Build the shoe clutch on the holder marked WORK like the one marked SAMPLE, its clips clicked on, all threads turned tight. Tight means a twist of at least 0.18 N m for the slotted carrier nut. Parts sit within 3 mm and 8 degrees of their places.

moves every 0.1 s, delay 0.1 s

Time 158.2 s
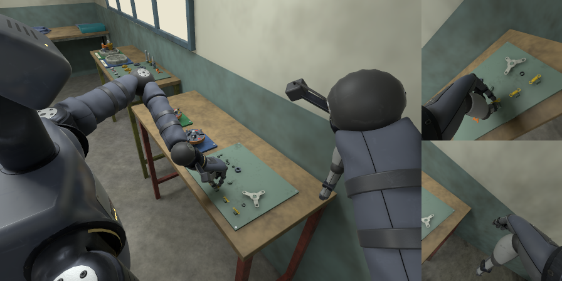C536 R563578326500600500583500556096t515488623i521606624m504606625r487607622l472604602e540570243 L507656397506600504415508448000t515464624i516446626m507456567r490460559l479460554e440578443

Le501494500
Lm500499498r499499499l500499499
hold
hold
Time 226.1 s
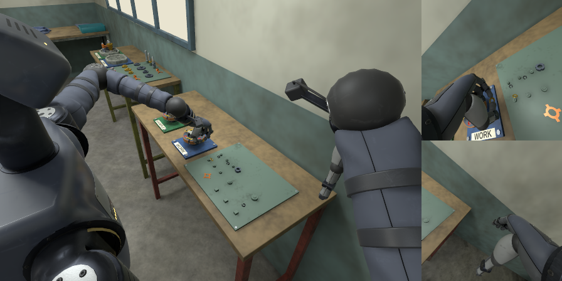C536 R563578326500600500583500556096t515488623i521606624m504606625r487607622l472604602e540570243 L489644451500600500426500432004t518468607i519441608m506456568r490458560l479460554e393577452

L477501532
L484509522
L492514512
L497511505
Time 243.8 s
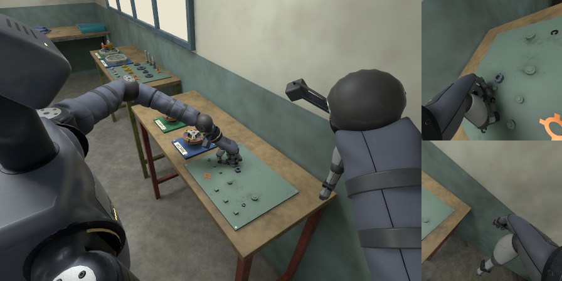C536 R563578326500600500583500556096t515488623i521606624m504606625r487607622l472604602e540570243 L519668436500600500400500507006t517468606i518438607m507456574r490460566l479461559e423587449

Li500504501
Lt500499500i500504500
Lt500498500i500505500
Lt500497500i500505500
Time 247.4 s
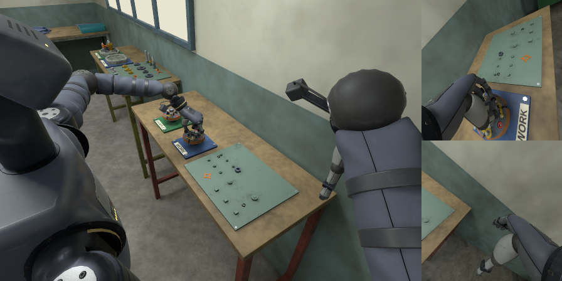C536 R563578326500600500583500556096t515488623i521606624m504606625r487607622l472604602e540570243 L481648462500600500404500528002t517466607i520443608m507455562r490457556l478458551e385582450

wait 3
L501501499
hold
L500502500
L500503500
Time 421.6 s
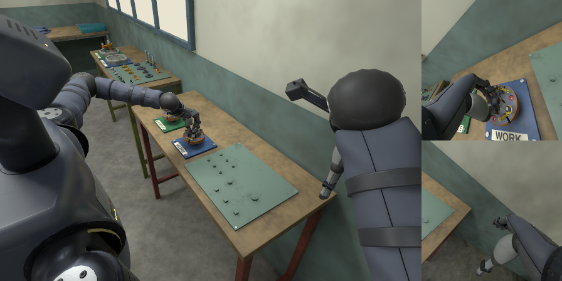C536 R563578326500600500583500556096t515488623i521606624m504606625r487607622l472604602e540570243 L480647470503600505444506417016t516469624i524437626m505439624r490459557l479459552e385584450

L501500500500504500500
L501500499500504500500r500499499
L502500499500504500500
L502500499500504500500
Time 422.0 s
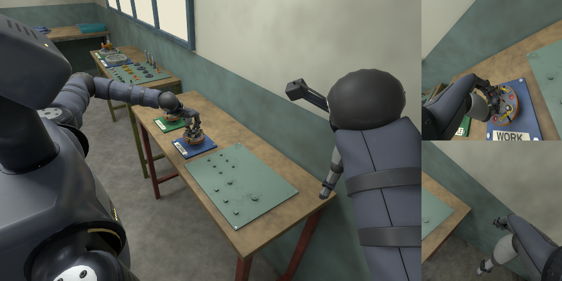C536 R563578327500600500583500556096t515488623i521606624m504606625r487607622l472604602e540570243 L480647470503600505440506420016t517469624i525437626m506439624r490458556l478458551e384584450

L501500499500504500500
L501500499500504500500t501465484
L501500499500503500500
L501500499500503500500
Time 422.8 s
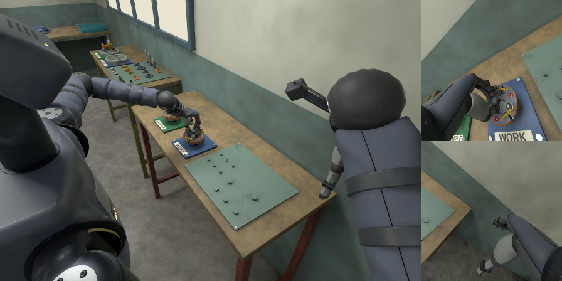C536 R563578327500600500583500556096t515488623i521606624m504606625r487607622l472604602e540570243 L480647470504600505432506427016t516469624i525437626m506439625r490458556l478458551e382584449

L502500499500504500500
L502500499500504500500
L501500499500503500500
L501500499500503500500
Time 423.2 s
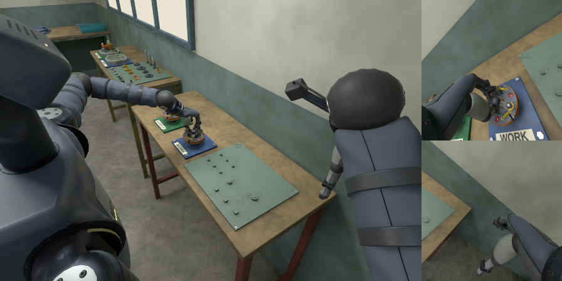C536 R563578327500600500583500556096t515488623i521606624m504606625r487607622l472604602e540570243 L480647470504600505429506430016t516469624i525437626m506439625r490458556l478458551e381584449

L501500499500504500500t500465483m500513494
L501500499500504500500
L501500499500504500500
L501500499500504500500
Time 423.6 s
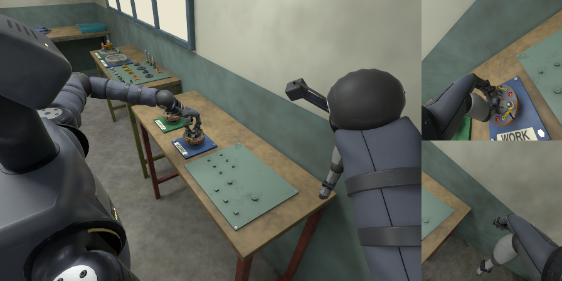C536 R563578327500600500583500556096t515488623i521606624m504606625r487607622l472604602e540570243 L480647470504600505426506433016t516469624i525437626m506439625r490458556l478458551e380584449

hold
hold
hold
hold
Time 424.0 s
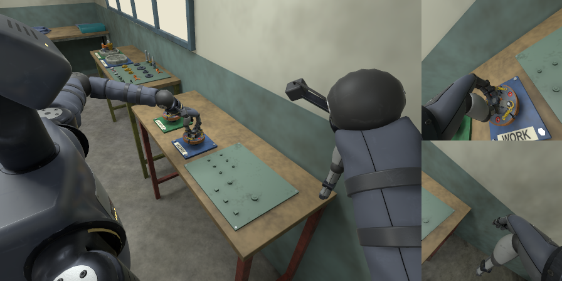C536 R563578326500600500583500556096t515488623i521606624m504606625r487607622l472604602e540570243 L480647470504600505424506435016t516469624i525437626m506438625r490458556l478458551e380584449

hold
hold
Lt501466485m500512495
Lt500483495i498510497m500506498
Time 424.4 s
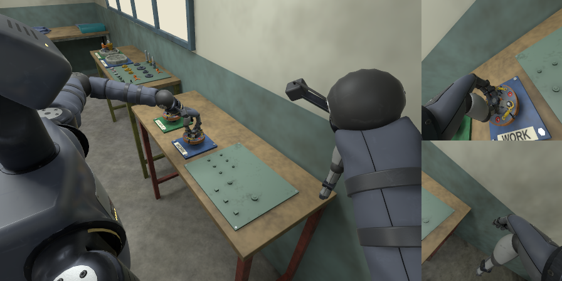C536 R563578326500600500583500556096t515488623i521606624m504606625r487607622l472604602e540570243 L480647470504600505424507435016t515469624i525437626m506438625r490458556l478458551e380584449

Lt501500500i500499500m500501500
L501500500t500502500i500498500m500499500
Lt500502500i500497500m500497500
Lt500503500i500496500m500496500
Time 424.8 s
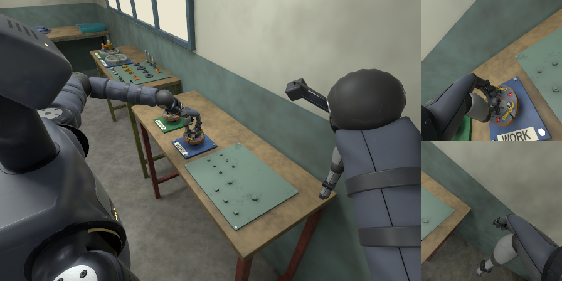C536 R563578327500600500583500556096t515488623i521606624m504606625r487607622l472604602e540570243 L480647470504600505424506435022t515472624i525435626m506436625r490458556l478458551e380584449

Lt500505500i500495500m500494500r500501502l500501502
Li499497500m500495500r500501504l501503503
Lt500502500m500497500l500502505
Lr500501506l500501503
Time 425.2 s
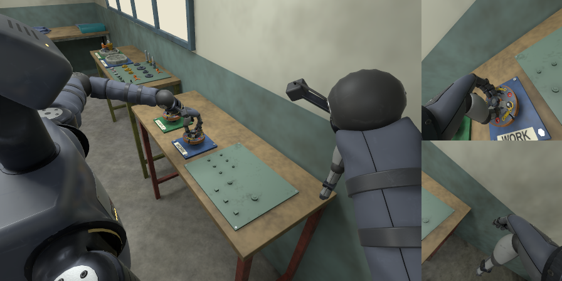C536 R563578326500600500583500556096t515488623i521606624m504606625r487607622l472604602e540570243 L480647470504600505424506435031t515476624i524431626m506431625r490459559l479460554e380584449

Ll500500502
L500498500r500501505l501500502
L500495500r500500502
L500495500r500500502l500500502
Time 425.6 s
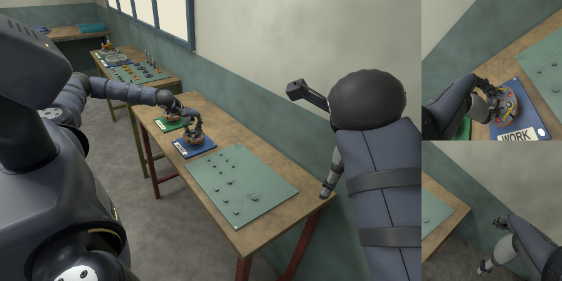C536 R563578326500600500583500556096t515488623i521606624m504606625r487607622l472604602e540570243 L480646470504600505424506435031t515476624i524431626m506431625r490460565l479461557e380583449

L500497500l500500502
L500498500
hold
hold
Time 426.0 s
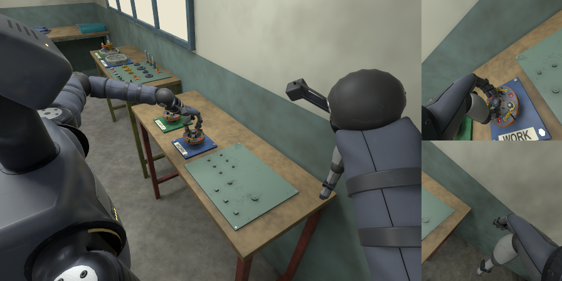C536 R563578326500600500583500556096t515488623i521606624m504606625r487607622l472604602e540570243 L480645470504600505424506435031t515476624i524431626m506431625r490460566l479461559e380583449

L499499500i500499500m500499500
L499491500t500509500i500491500m500491500
L500483499500501500500t500516500i500484500m500484500
L499479497499507500500
L498479496499513501500
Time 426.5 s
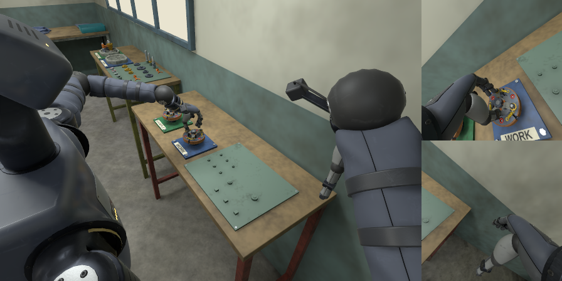C536 R563578327500600500583500556096t515488623i521606624m504606625r487607622l472604602e540570243 L480641470505600505424506436045t515483625i524423626m506423625r490460566l479461559e379583449

L498481495499518501500
L498485494499522501500
L497487493499524501500
L497487492499524501500
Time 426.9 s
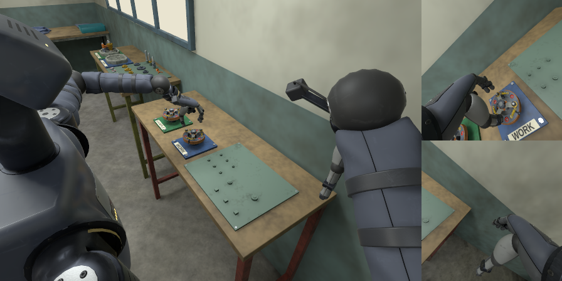C536 R563578326500600500583500556096t515488623i521606624m504606625r487607622l472604602e540570243 L479633467504600502408504461062t515492624i524415626m506415625r490460566l479461559e375581447

L496488491499524502500
L496489490500523502500e501495500
L497490490500521501500
L497492491500519501500
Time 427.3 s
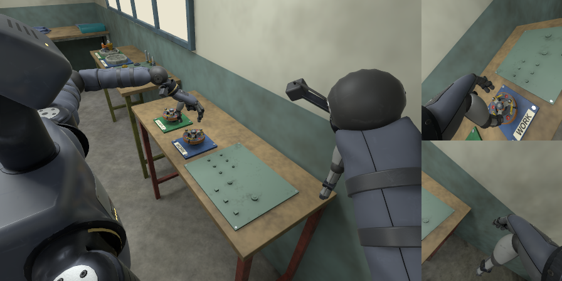C536 R563578327500600500583500556096t515488623i521606624m504606625r487607622l472604602e540570243 L478628464502600500400502491063t515492624i524415626m506415625r490460566l479461559e375580447

L497493492500515501500
L498493494500511501500
L498496496500506501500
hold
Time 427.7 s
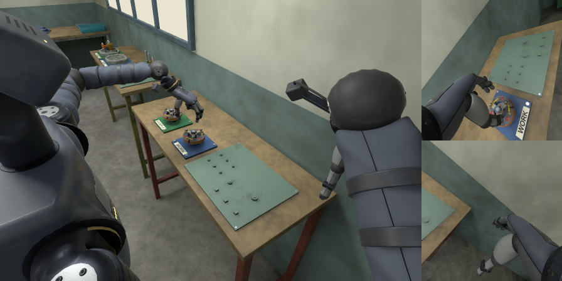C536 R563578326500600500583500556096t515488623i521606624m504606625r487607622l472604602e540570243 L477624460500600500401500516063t515492624i524415626m506415625r490460566l479461559e376579448

hold
hold
hold
hold
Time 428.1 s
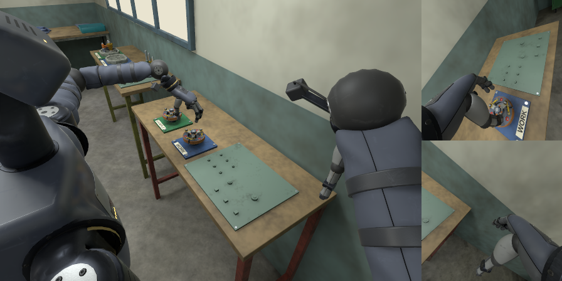C536 R563578326500600500583500556096t515488623i521606624m504606625r487607622l472604602e540570243 L476624460500600500401500516063t515492624i524415626m506415625r490460566l479461559e376579448

hold
hold
hold
hold
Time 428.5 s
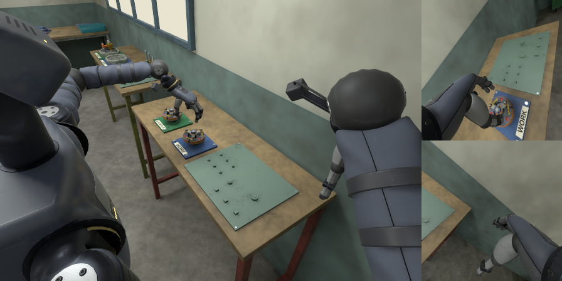C536 R563578326500600500583500556096t515488623i521606624m504606625r487607622l472604602e540570243 L476624460500600500401500516063t515492624i524415626m506415625r490460566l479461559e376579448

done
